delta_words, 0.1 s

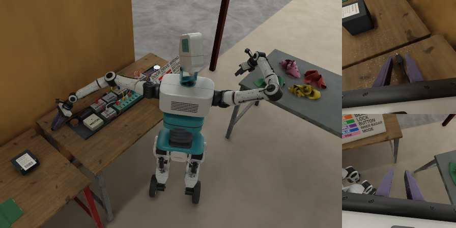R 545 1159 1551, -23 87 44, 89 1 46, 31. L -769 1470 1266, -57 71 -42, -59 0 80, 35. Base. Camera 1496, 3 72 70, 100 -5 0

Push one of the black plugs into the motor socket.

R right 0 L left 5 down 11 near 3 tipaway 0 B500500500
